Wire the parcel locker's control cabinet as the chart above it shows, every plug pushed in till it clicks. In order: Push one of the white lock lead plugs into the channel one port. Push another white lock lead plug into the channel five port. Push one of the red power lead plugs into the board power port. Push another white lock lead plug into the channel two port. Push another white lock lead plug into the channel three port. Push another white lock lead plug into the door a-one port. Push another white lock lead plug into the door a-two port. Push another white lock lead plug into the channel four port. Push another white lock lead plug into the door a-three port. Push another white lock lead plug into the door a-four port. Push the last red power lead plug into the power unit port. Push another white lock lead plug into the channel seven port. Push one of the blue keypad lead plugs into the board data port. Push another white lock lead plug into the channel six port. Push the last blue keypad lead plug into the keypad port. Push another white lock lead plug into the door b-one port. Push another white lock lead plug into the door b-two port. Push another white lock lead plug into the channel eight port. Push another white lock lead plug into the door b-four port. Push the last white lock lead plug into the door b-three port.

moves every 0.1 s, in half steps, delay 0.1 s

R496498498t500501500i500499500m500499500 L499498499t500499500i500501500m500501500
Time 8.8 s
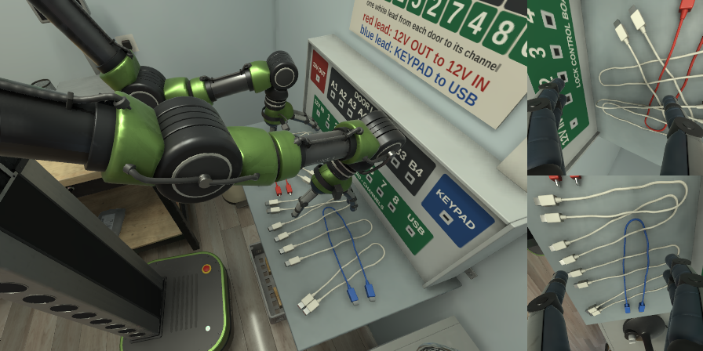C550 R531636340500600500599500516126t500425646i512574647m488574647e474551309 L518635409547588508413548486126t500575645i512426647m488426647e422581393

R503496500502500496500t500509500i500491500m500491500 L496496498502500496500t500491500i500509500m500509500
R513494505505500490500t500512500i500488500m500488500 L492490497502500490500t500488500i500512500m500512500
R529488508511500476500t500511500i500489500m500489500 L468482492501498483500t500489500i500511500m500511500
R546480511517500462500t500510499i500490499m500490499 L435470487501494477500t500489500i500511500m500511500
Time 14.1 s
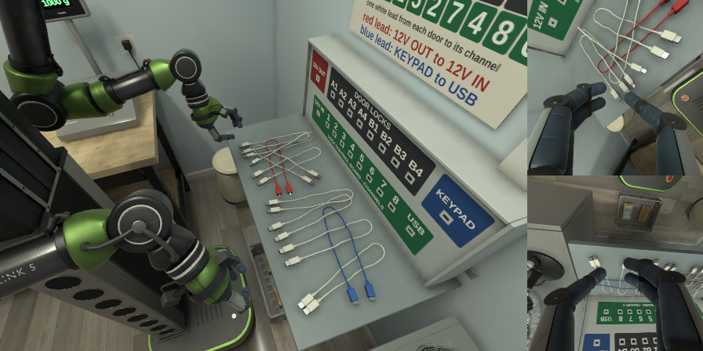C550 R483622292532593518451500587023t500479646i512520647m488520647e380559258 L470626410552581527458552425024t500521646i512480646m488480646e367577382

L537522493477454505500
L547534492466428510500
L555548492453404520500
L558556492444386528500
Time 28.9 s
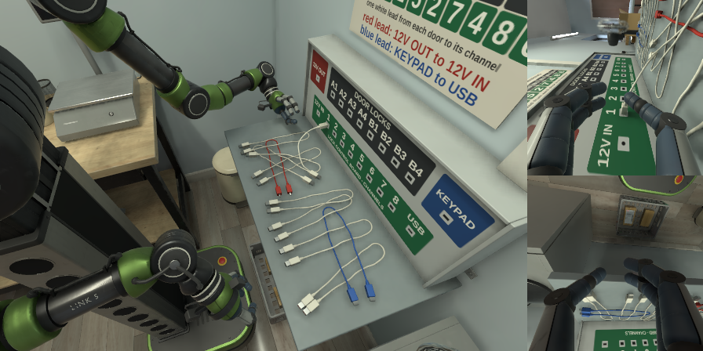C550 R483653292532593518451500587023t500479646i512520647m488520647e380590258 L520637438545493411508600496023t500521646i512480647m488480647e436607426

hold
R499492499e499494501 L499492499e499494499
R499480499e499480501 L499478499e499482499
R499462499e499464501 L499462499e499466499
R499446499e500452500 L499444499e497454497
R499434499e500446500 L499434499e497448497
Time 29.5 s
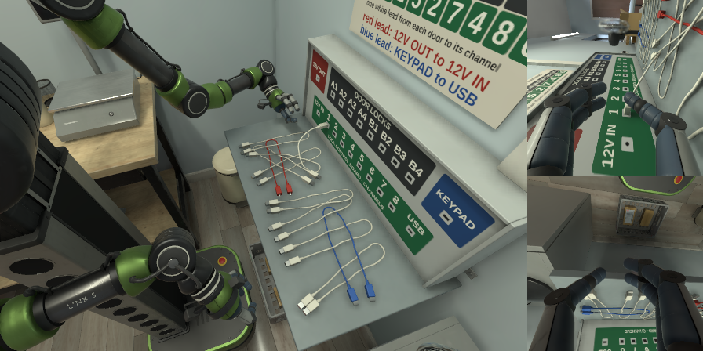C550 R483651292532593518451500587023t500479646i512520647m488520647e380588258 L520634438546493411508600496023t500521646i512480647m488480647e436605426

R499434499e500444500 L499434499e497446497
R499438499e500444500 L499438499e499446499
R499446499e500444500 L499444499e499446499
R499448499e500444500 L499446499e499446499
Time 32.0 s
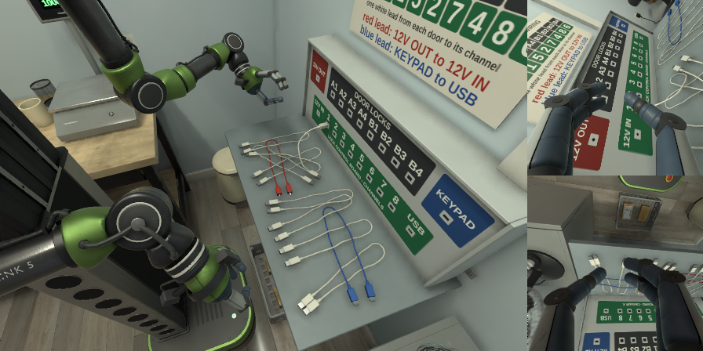C550 R482621292532593518451500587023t500479646i512520647m488520647e380558259 L505611432585511448471591471023t500521646i512480647m488480647e408586396

L441542470449410586500
L443546471451410588500
L444548470451412590500
L446552471455410592500
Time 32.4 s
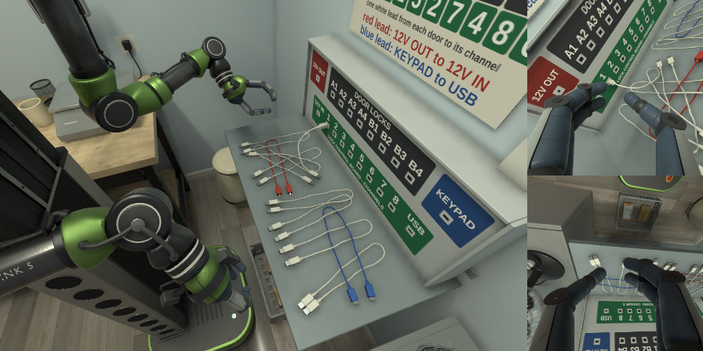C550 R483621292532593518451500587023t500479646i512520647m488520647e380558259 L498617428590539481458565436023t500521646i512480647m488480647e398585385

L447556473457410595500
L448562474462410596500
L451566474464412597500
L454574477469412598500
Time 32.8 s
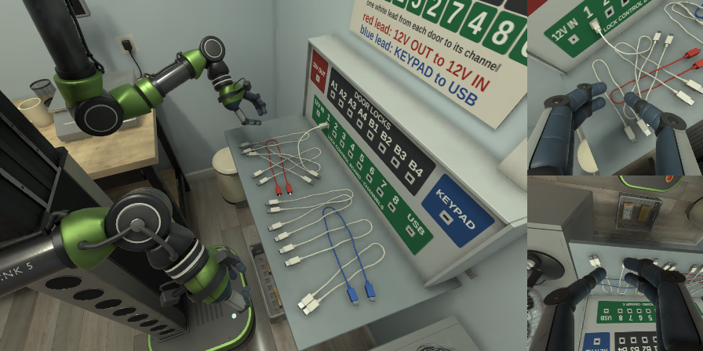C550 R482621292532593518451500587023t500479646i512520647m488520647e380558259 L488628424557582507478523405023t500521646i512480647m488480647e393584384

L458580479472416598500
L464586482476428591500
L469586485479444580500
L479574489484464559500
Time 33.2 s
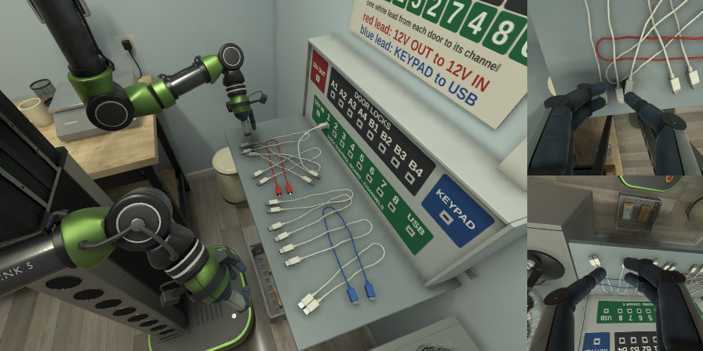C550 R482621292532593518451500587023t500479646i512520647m488520647e380558259 L481640421511599508510507401023t500521646i512480647m488480647e399585390

L487556493487480539500
L492532497
hold
hold
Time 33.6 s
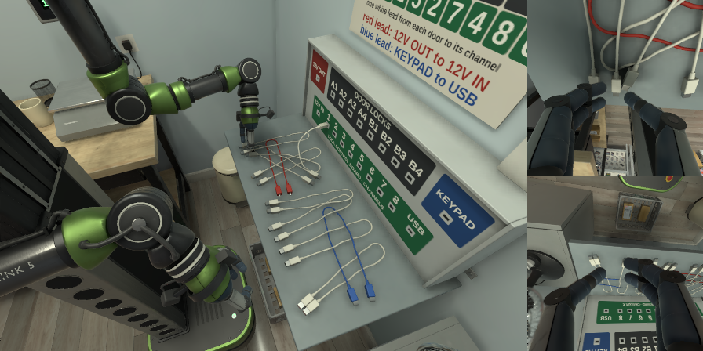C550 R483621292532593518451500587023t500479646i512520647m488520647e380558259 L478650420483599500524504403023t500521646i512480647m488480647e408586395

hold
L500500500
hold
L501498499500502500500
L509492495503506494500
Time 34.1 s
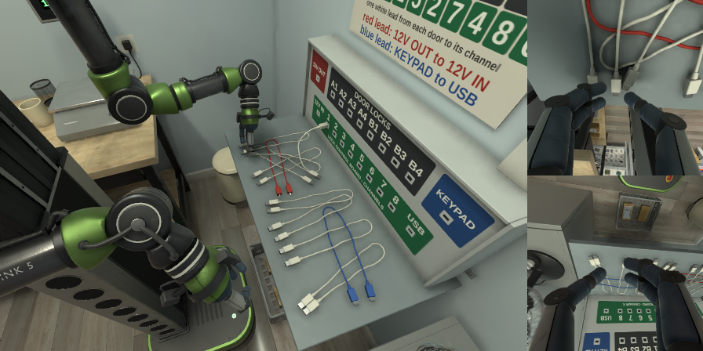C550 R483621292532593518451500587023t500479646i512520647m488520647e380558259 L477651420482598499524504403023t500521646i512480647m488480647e408586395

L519482488507514487500
L533470477516532474500
L546460467525554457500
L556458461534576443500
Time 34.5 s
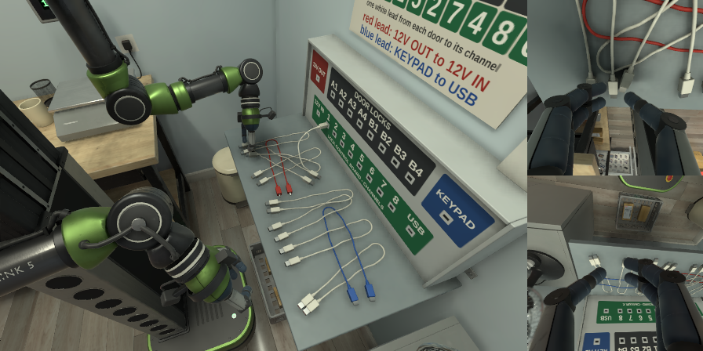C550 R483621292532593518451500587023t500479646i512520647m488520647e380558259 L480649419488599504518506402023t500521646i512480647m488480647e407586395

L562460458542594436500
L562466458544604436500
L559472461547612439500
L556478464548616443500
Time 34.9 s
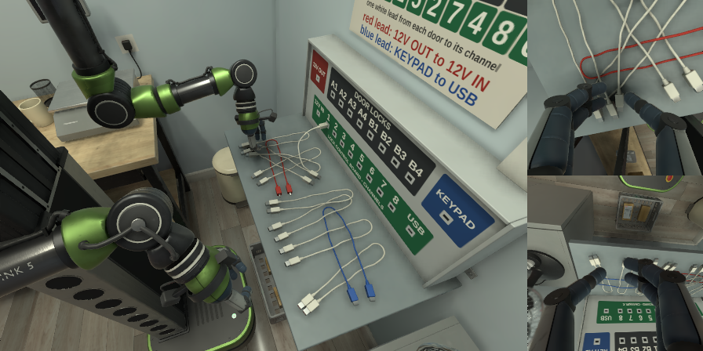C550 R483621292532593518451500587023t500479646i512520647m488520647e380558259 L490643413525595521478527406023t500521646i512480647m488480647e398585392

L556484466551620449500
L555488468554620455500
L556492469558622462500
L555494471560622468500
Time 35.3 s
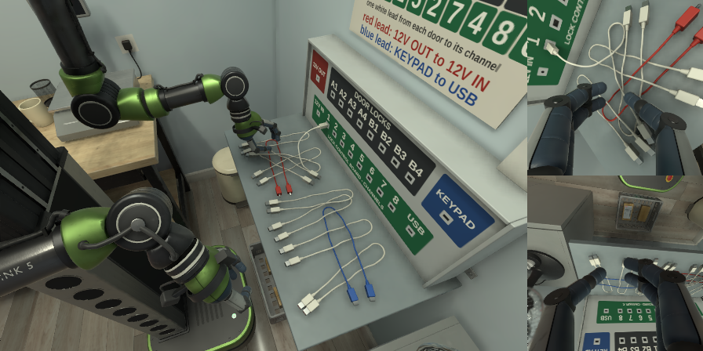C550 R483621292532593518451500587023t500479646i512520647m488520647e380558259 L500639408563576515442560445023t500521646i512480647m488480647e391585391

L555496473563622474500
L552498473564622478500
L552500476567620484500
L550502475570620489500
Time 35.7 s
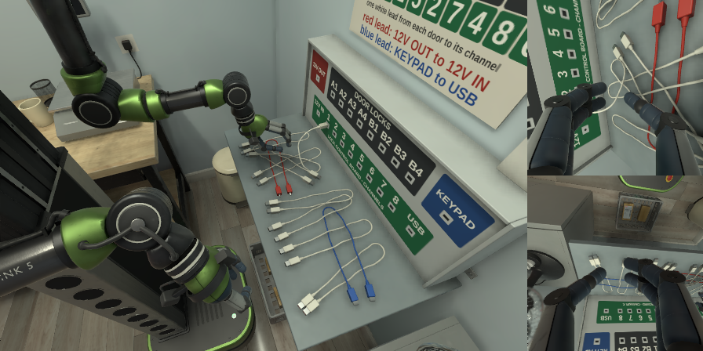C550 R483621292532593518451500587023t500479646i512520647m488520647e380558259 L510638403577563491438578510023t500521646i512480647m488480647e393585392

L552502476571618494500
L549506476572618498500
L550508477575616501500
L549510476578616504500
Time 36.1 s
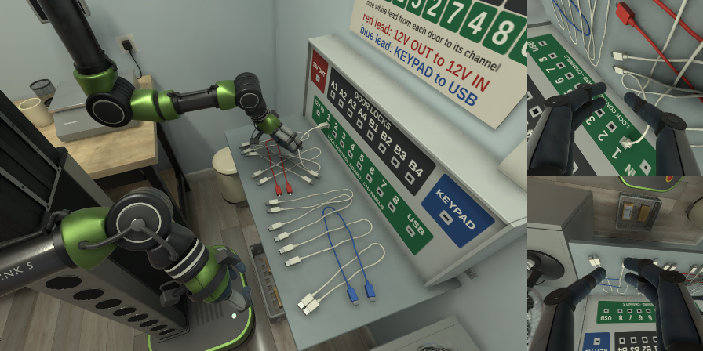C550 R483621292532593518451500587023t500479646i512520647m488520647e380558259 L519639398564569465475561575023t500521646i512480647m488480647e403586394

L549512476579614508500
L549516473580612512500
L549522473580608518500
L547532475570596522500
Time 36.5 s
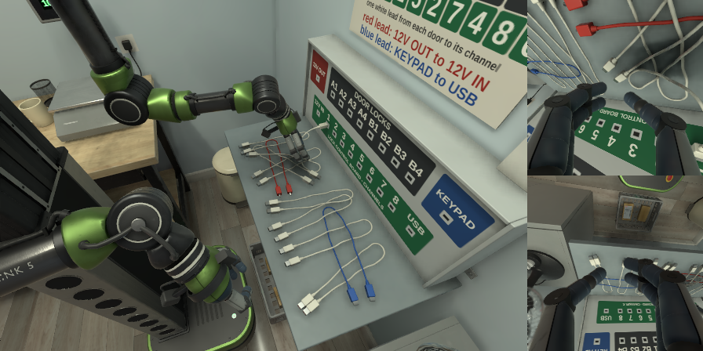C550 R483621292532593518451500587023t500479646i512520647m488520647e380558259 L525641394541584465521528593023t500521646i512480647m488480647e412586394

L545542477559580524500
L533544483539554524500
L520540489522530518500
L507528496510512510500
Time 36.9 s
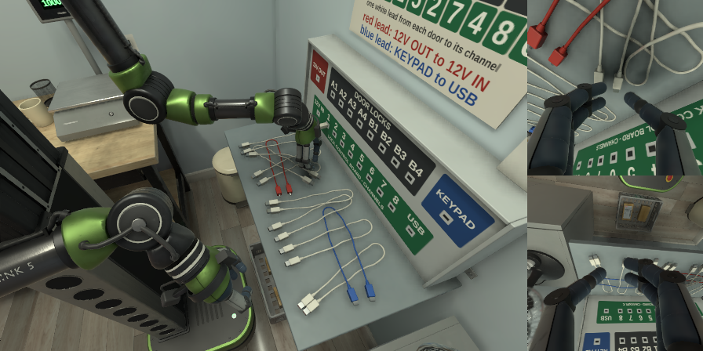C550 R483621292532593518451500587023t500479646i512520647m488520647e380558259 L532648390515598484563503578023t500521646i512480647m488480647e428583392

L500514500503504506500
L497504500
L497500500
hold
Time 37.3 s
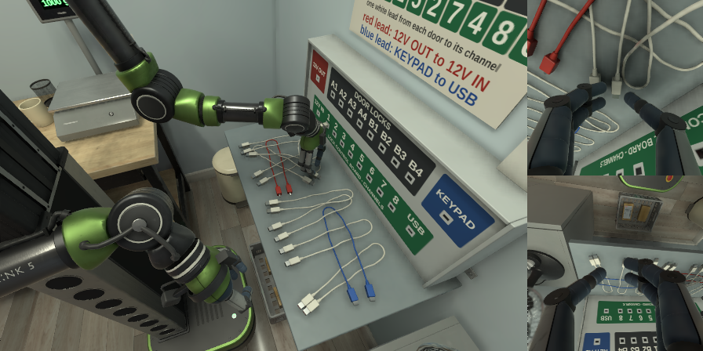C550 R483621292532593518451500587023t500479646i512520647m488520647e380558259 L533651390511598486565503576023t500521646i512480647m488480647e430583392

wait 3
L499500501
hold
hold
L499500501
hold
hold
L499510501503498500500t500497499i500502499m500502499
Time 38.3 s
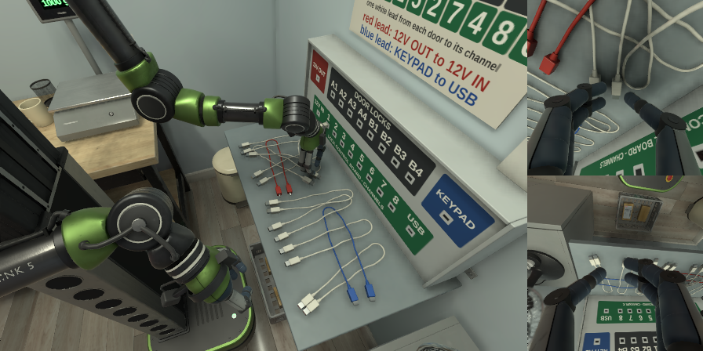C550 R483621292532593518451500587023t500479646i512520647m488520647e380558259 L533651390511598486565504576023t500521646i512480647m488480647e430583392

L497522503t500494498i500504499m500505499
L497532503t500498500i500501500m500502500
L497536503t500496498i500503499m500503499
L499532501500498500500t500502501i500499501m500499501
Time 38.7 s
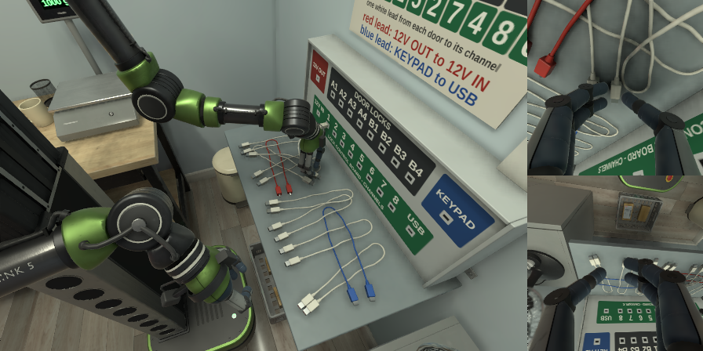C550 R483621292532593518451500587023t500479646i512520647m488520647e380558259 L533654391511599487565503576017t500517644i512483646m488483646e431582392

L499524501t500502501
Lm500498501
Li500498501
L497506500t500503501
